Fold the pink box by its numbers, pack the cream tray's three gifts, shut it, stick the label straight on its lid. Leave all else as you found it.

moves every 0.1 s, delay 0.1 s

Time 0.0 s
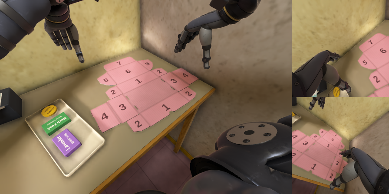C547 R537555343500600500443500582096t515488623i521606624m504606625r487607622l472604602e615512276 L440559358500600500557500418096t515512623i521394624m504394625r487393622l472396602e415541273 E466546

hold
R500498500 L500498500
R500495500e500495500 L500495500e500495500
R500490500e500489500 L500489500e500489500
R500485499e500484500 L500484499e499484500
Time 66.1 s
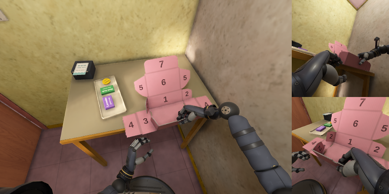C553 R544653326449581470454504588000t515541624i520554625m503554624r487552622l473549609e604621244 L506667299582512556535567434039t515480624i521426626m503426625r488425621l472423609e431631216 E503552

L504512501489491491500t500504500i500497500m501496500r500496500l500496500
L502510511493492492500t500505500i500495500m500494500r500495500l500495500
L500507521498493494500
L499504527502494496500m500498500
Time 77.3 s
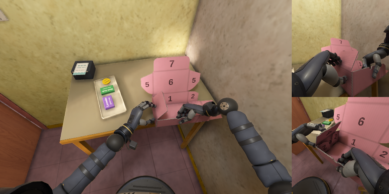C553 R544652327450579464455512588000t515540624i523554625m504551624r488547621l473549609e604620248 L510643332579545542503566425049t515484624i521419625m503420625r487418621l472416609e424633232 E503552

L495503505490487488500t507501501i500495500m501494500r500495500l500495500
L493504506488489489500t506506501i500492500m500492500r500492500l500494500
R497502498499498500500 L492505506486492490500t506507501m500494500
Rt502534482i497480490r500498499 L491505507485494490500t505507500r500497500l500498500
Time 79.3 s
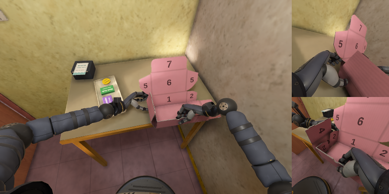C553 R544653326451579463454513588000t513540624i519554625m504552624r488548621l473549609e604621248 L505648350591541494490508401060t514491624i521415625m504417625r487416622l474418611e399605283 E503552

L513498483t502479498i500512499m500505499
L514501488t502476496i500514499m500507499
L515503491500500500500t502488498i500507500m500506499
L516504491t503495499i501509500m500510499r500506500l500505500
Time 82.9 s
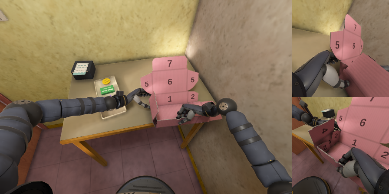C553 R543653326450579463454512588000t513539624i519553625m504550624r489546620l473549609e603621248 L508649357589541480475507404072t515496624i521409626m504409626r487409622l473408608e408590302 E503552

L506496482t500495500m500501499
L504495478500499500500t501482499i500509500m500505499r500505500l500503501
L505496478500497500500t502475497i500513500m500506499r500504500l500504501
L507498481500497500500t503486499i500509500m500504500
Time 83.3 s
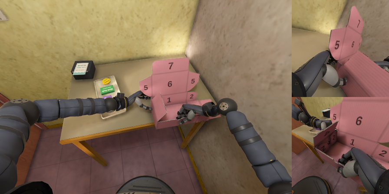C553 R544653326451579463454513588000t513538624i521552625m505550623r489546621l473549609e604620248 L510648349589541479474507404050t511480623i521415626m504414625r487414622l473412609e404592298 E503552

L511500486500497500500t505493500i500509499m500507500r500506500l500507500
L513502490500496499500t506499501i500508499r500509500l500509500
Rt506536482m500496497 L514503492500497499500t506502501i500507499m500504500
Rt507537481i499485492m500497498r500500499 L514503492500497499500t506504502i500505500
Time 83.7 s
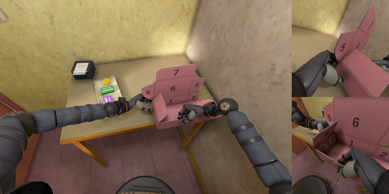C553 R545653326452579463454513588000t512537624i521550624m505549622r489545620l473549609e604620248 L511648347589542483479507403043t509476622i521416625m504420625r488423622l473422610e402598292 E503552

L514503493t506506502m500500501
Li500505500
L512503495t508504502i500505500
Li500504500m501500500
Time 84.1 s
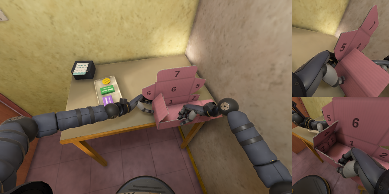C553 R545653326451579463454514588000t512537624i520551624m505549622r489546620l473549609e604620248 L512648346589542485480508402049t507482623i521416625m504420626r488424622l473422610e403601290 E503552

hold
Lt508501501
L509502495
hold
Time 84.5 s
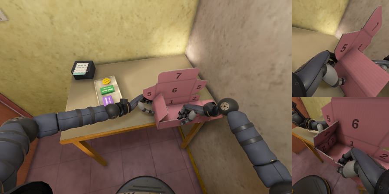C553 R545653326451579463454513588000t512537624i520551624m505549622r489546620l473549609e604620248 L512648346590542485480508402053t507485623i521416625m504419625r487424622l473422610e403601290 E503552

L508502495500498499500t508500501i500502500m500499500r500499500l500499500
L507502495500494499500t508505501i500499500m499496500r500494500l500495500
L506501495499491499500t508511501i500494500m500491500r500487500l500488499
L505501496499490499500t508512501i500493500m500490500r500486500l500488498
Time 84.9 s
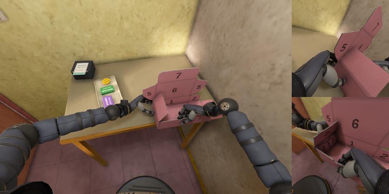C553 R545653326451579463454513588000t512537624i520551624m505549622r489546620l473549609e604620248 L513648346590542489484508402058t506488623i521414625m504416625r487420622l472418610e403605286 E503552

L503501498500489499500t510510501i499494500
L501501498500488499500t513506501i500497500
L501502497500488498500t515503501
L501501496501487498500t517501501
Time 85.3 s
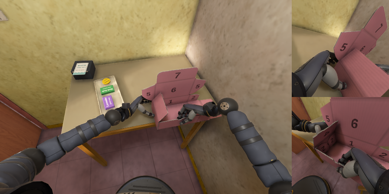C553 R545653326451579463454513588000t513538624i520551624m505550623r489547620l473549609e604620248 L511648346591542501498508400078t506500623i521407625m504408625r487408622l472408608e407619270 E503552

L501501495501487499500t518500501
L502501495500487499500t519499501
L503501496500487498500t519500501
L503501495500486498500t519500501
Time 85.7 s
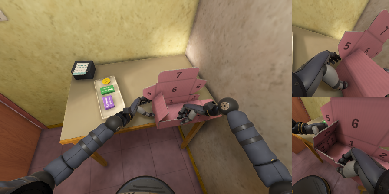C553 R545653326451579463454513588000t512538624i520551624m505550623r489547620l473549609e604620248 L509648346590542515513509401076t510499624i521407625m504407625r487408622l472408608e416628255 E503552

L503501495500486498500t519501501
L503501494500487498500t519504500
L504501495500487498500
L504501495500487499500t516510499
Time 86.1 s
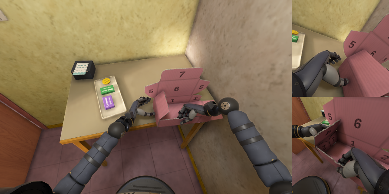C553 R545652327451579464455513588000t513538624i520552624m505550623r489546620l473549609e604620248 L508648345586540532530510405069t515491625i521407625m504407625r487408622l472408608e433635237 E503552

L504501495500488499500t516512499
L504500496499491499500t515514498
L505500497499494499500t515516498
Lt514517497
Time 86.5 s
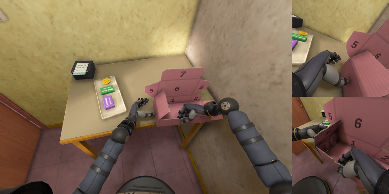C553 R545652327451579464455512588000t513538624i520552624m505550623r489546620l473549609e604620248 L507648344582540541540510409068t517491625i521407625m504407625r487408622l472408608e444635229 E503552

Lt514518497
L506501499t513520497
Lt512521497
L507501498500498499500t502501500i500508500m500507500r500507500l500512501
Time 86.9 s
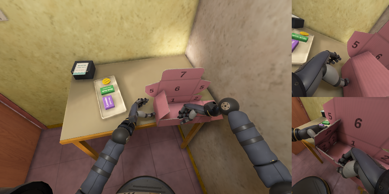C553 R545652327451579464455512588000t513538624i520552624m505550623r489546620l473549609e604620248 L506648344582540541541510409070t517493625i521407625m504407625r487408622l472408608e444635229 E503552

R492501499500498501500 L508500496502499501500t499494500i500512500m500512500r500512500l500515501
R492501498501498501500 L508500495504500502500t500493500i500512500m500512500r500512500l500508501
L506500496505501502500t503500500m500508500
R495501498501499501500 L504501496504501503500t504496500i500505500m500502500r500505500l500501500
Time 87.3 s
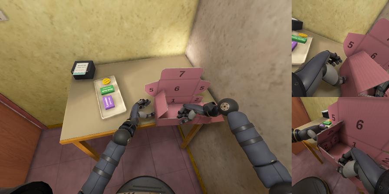C553 R544652326450579465454511588000t514538624i520553625m505550623r489546619l473549609e604620247 L508648343581540542539516409044t510480623i521421625m504421625r487421622l472420609e445635228 E503552

R496501498501499501500 L504501496504501503500t506484497i499512499m500506499r500504500l500503500
R497501498501498501500 L504501496505501503500t507472492i499518496m500510497l500502500
R497501498501498500500t504534483i499480491r500501500 L503500496505501503500t506478494i499515497m500510498
R498501499501499500500 L501501497505501503500t502520504i500493501m500499501
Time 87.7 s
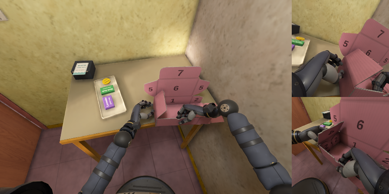C553 R544653326450580466454508588000t515539624i520554625m505551623r489546619l473549609e604621246 L510647341581540543536525410006t516455617i520437623m504430623r487424622l472423609e444635227 E503552

R498500499501499501500 L500501497505501503500t500530508i501487503
R498500499501499501500 L501501496505502503500t500529507i501488503
L504503495504502503500t501526505i501497501
L506503495505503504500t503526503
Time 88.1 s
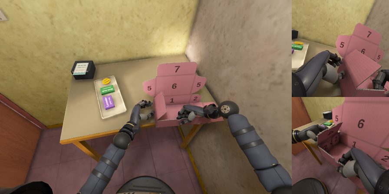C553 R544653326450580468454507589000t514539624i520553625m505550623r489546619l473549609e604621245 L509647340580540545533532411028t513468622i521424626m504426625r487424622l472423609e443635226 E503552

L507502496507505506500t504527502i500501499
L507501497509507507500t506527502
L507501498510509508500t508526502
Rt504535482 L508501497511511509500t510524501
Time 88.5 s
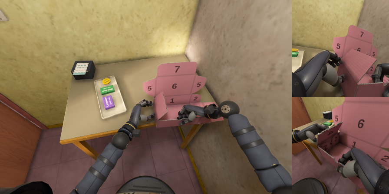C553 R545653326450581468454507589000t514539624i520553625m505550623r489546619l473549609e605621245 L510646339580543543520548415040t509481623i521425625m504426625r487424622l472423609e434635231 E503552

L508500497512511510500t512521501
L509499497512511510500t511511500
L509499497512510509500t507483499i500507499m500503499
L508500497512511509500t505465495i500513498m500504499r500498500l500498500
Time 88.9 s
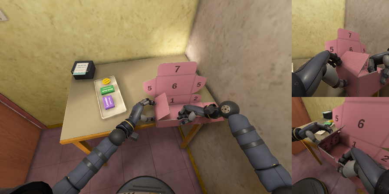C553 R545653326450581468454507589000t514539624i520553625m505550623r489546619l473549609e605621245 L512645339579548538498564423054t513493624i521423625m503426625r487424622l472423609e423632241 E503552

L508499497512512509500t505454489i500520496m501507498
L507498497511513509500t505469492i500515497m501504499
Rt503535482 L508499497509514509500t504493499i500506499m501499501
L509500498508515509500t503507504i500505500m500504501r500513500l500513500
